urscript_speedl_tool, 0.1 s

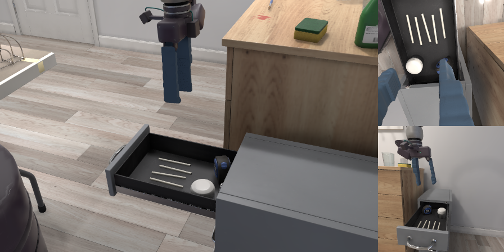R -21 462 874, 6 99 -9, 33 6 94, 72. Camera 720, -1 55 83, 100 2 0

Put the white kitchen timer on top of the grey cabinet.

speedl(in_tool([-0.050, -0.037, 0.077, 0.08, -0.05, 0.68]), a=5)
rq_move(96)
